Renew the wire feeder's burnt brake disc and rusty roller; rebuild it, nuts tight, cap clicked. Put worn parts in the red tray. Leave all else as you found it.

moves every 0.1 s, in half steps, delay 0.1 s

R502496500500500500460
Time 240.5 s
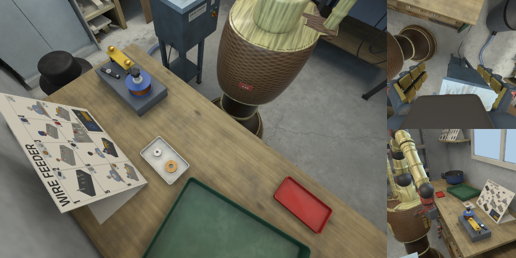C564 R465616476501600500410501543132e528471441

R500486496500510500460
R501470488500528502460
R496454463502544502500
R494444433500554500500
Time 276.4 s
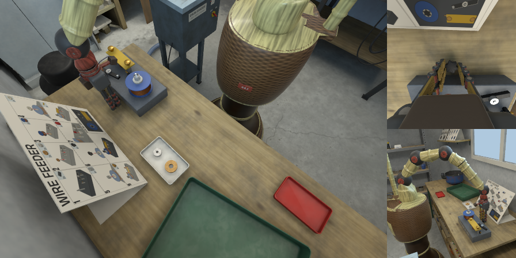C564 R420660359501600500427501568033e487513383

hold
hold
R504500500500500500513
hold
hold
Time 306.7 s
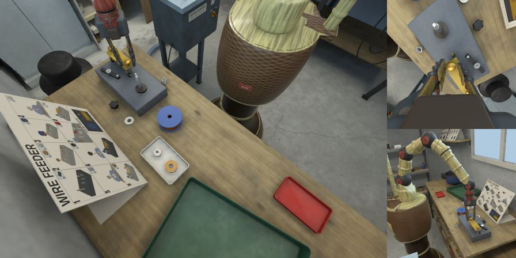C564 R436636394500600500401500484033e504487404

R502496502498626500500
R502496502498628500500
R504496500498628500500
R504496500500626500500
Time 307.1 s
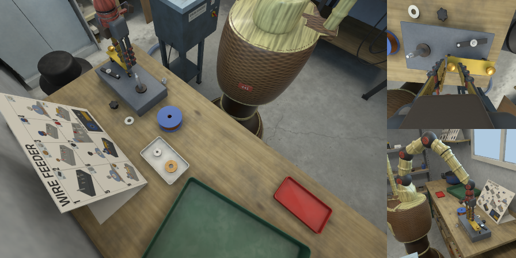C564 R436636394500600500425500566033e504487404

R502496500500626500500
R502496500500628500500
R502496500498628500500
R504496502498628500500
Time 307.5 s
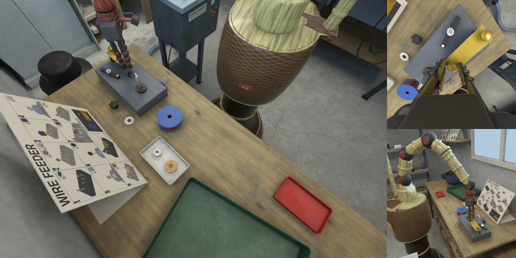C564 R436636394500600500504500600033e504487404

R504496502498626502500
R504496500500626500500
R504496500500628500500
R502496500500628500500
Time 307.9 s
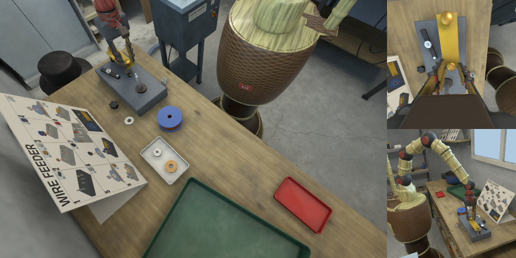C564 R437636394500600500580500561033e504486404

R502498500498628502500
R502496500498626502500
R504496500498626500500
R502496500500626500500
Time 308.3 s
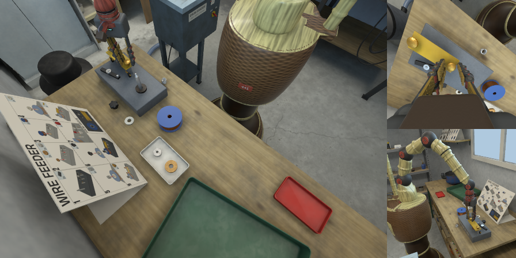C564 R437636394500600500597500476033e504487404

R502498500500620500480
R502496500500584500500
R502496500500540500500
R502496500500512502500
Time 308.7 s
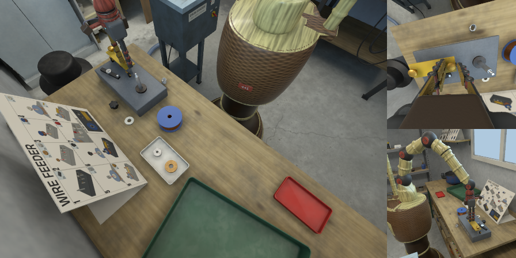C564 R437636394500600500559500419031e504487404

hold
hold
hold
hold
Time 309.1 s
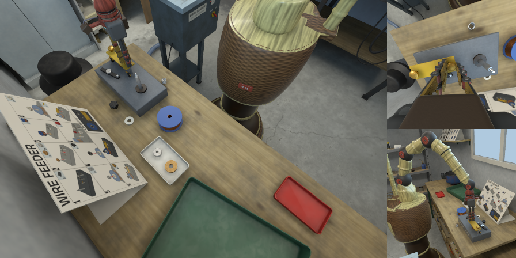C564 R436636394500600500557500418023e504487404

R504496500500450500500
R504496500500402498500
R504496500500374498500
R504496502500374500500
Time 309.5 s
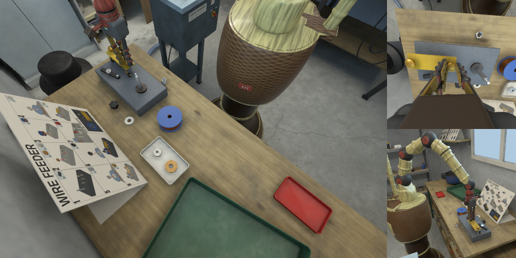C564 R436636394500600500586500449022e504487404

R504496502500372500500
R504496502500372500500
R502496502502372500500
R502496502502374500500
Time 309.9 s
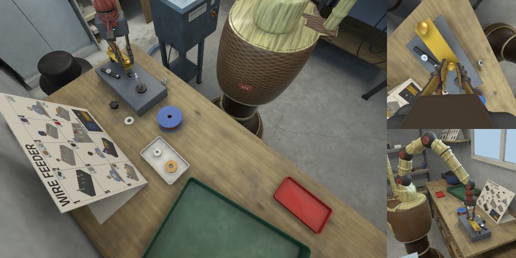C564 R437636394500600499594500535022e504487404

R502496502502372500500
R502496502500372500500
R502496502500372500500
R502496500502374500500
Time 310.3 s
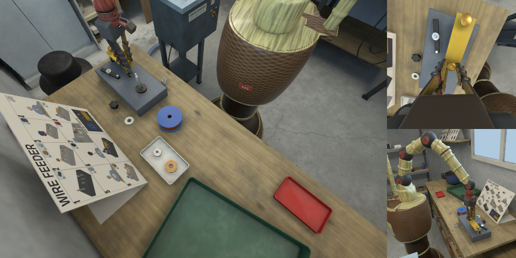C564 R437636394500600500532500595022e504487404

R502496500502374500500
R502496500502372500500
R502496500502372500500
R502496500502372502500
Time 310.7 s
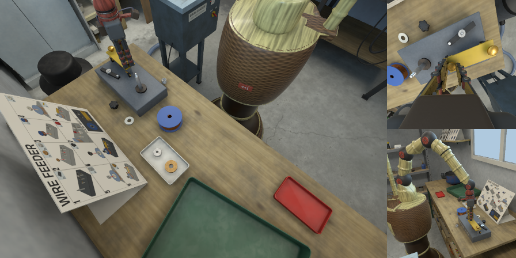C564 R437636394500600500447501585022e504487404

R502496500502372502500
R502496500502372502500
R502496500502372500500
R502496500502374500500
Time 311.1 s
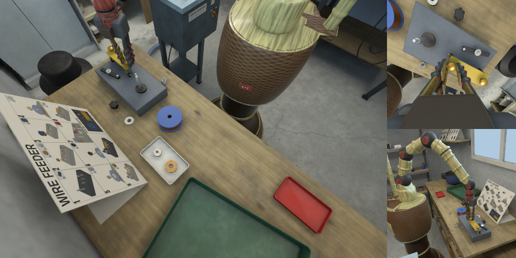C564 R436636394500600500401500512022e504487404

R502496500500374500500
R502496500500372500500
R504496500500372502500
R504496500500380502511
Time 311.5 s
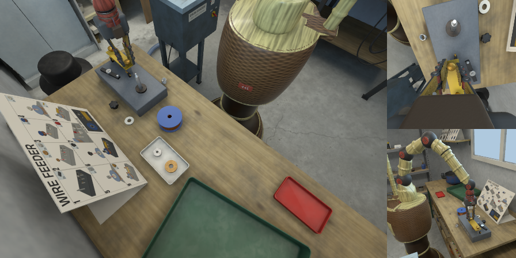C564 R436636394500600500428500431022e504487404

R504496500500418500500
R504496500500460500500
R504496500500488500500
hold
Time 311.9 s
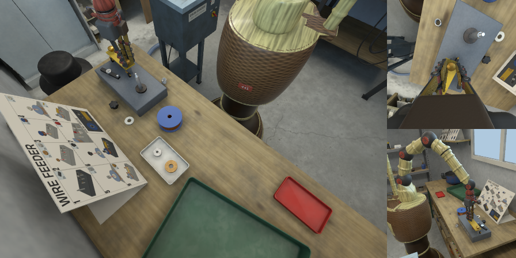C564 R436636394500600500468500405022e504487404

hold
hold
hold
hold
R502496500500548502500
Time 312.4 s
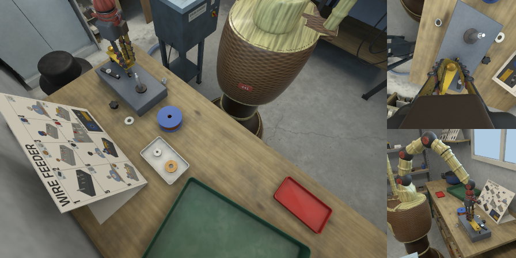C564 R437636394501600500470500405033e504487404

R502496500500598502500
R502496500500626500500
R502496500498628500500
R502498502498628500500
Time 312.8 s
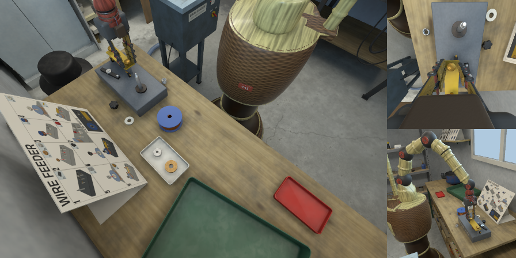C564 R437636394500600500425500434033e504486404

R504498502500626500500
R504496502500626500500
R502496500500628500500
R502496502498628500500
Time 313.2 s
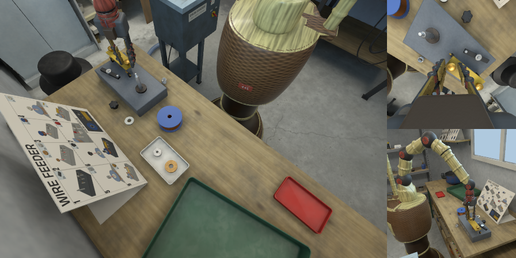C564 R436636394500600500401500516033e504487404

R502496502498628500500
R502496502500626500500
R504496500500626500500
R504496500500628500500
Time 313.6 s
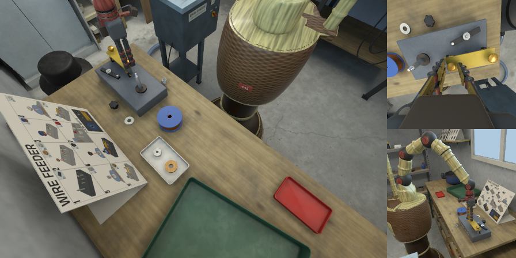C564 R436636394500600500450500587033e504487404

R504496500498628502500
R502496500498628502500
R504496500498626500500
R502496500500626500500
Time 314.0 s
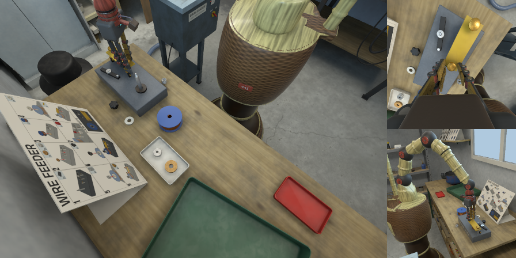C564 R437636394500600500536500593033e504486404

R502498500500628500500
R502498500498628500500
R504496500498628500500
R504496502498626500500
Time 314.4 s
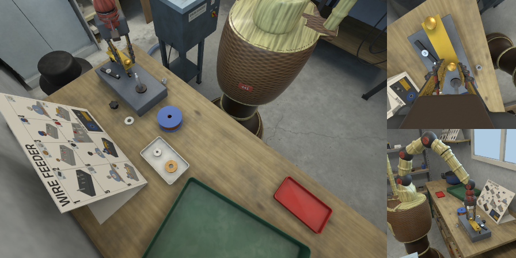C564 R436636394500600500595500531033e504487404

R502496500500626500500
R502496500500628500500
R502496500500620502480
R502496500500582502500
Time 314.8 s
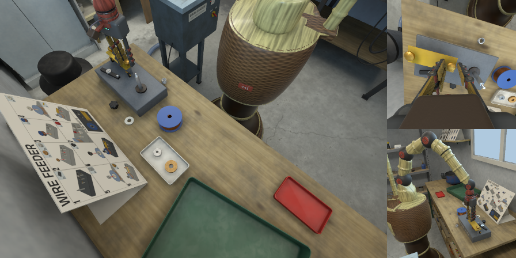C564 R437636394501600500590500456033e504487404

R504496500500540500500
R502496500500512500500
hold
hold
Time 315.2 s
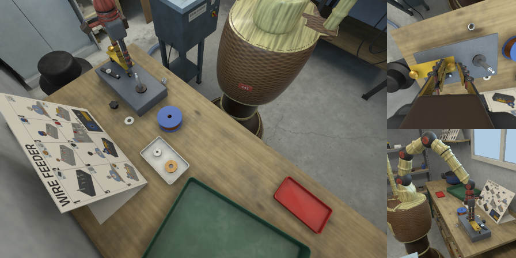C564 R437636394500600500557500418031e504487404

hold
hold
hold
hold
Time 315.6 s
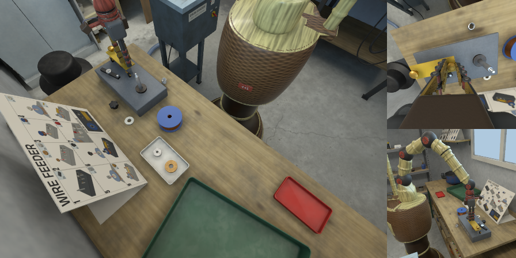C564 R436636394500600500557500418023e504487404

hold
R504496500
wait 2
R504494500500450500500
R504494500500402500500
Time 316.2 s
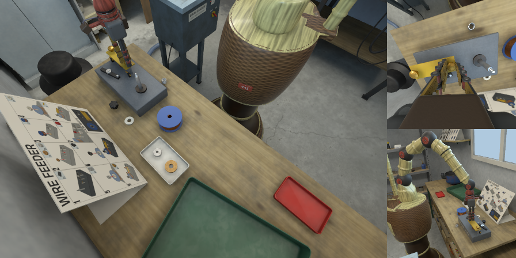C564 R436636394500600500557500418022e504486404

R504494500500374500500
R504494500500374500500
R504494500502372500500
R504494500502372500500
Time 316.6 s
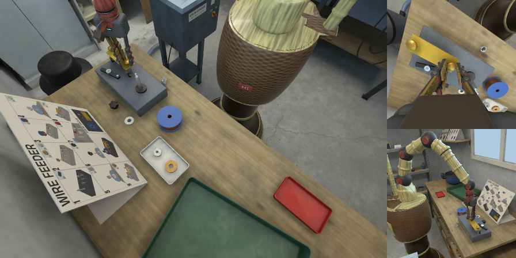C564 R437636394500600500600500491022e504486404

R504494500502372500500
R504494500500374500500
R504494500500374500500
R502494500502372500500
